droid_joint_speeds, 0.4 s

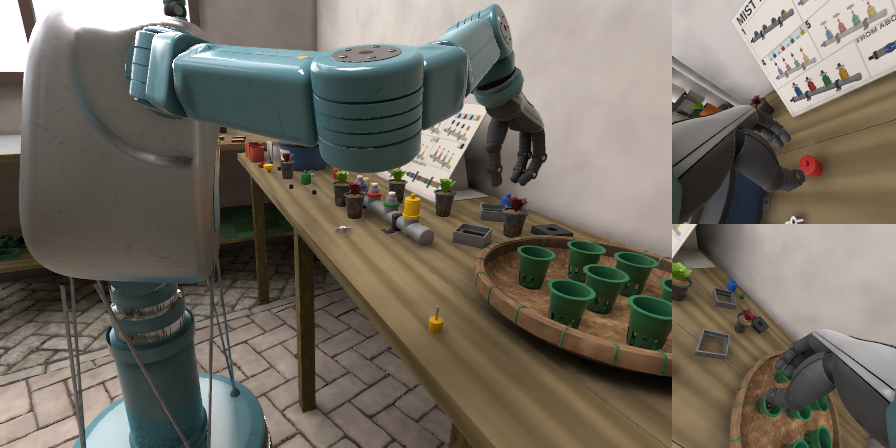R joints 89 65 -62 105 -115 76 -142, 590 -341 933, 0 0 -100, 100 0 0, 30, tips 15 24 125, 24 69 125, 6 69 125. L joints 101 68 -92 102 54 -67 66, 592 410 852, 0 0 -100, -91 -41 0, 47, tips 15 -16 124, 24 -77 125, 6 -78 125. Torso joints 186. Base. Camera 102 -825 1078, 34 87 -34, 93 -36 1

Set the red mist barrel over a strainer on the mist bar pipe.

[0.00, 0.00, 0.00, 0.00, 0.00, 0.00, 0.00, 0.69, 0.000, 0.000, 0.000, 0.000, 0.000, 0.000, 0.000, 0.000, 0.000, -0.27, -0.06, -0.06, -0.09, -0.24, 0.24, 0.18, 0.51, 0.000, 0.000, 0.000, 0.000, 0.000, 0.000, 0.000, 0.000, 0.000, 0.000, 0.000, 0.000, 0.000]
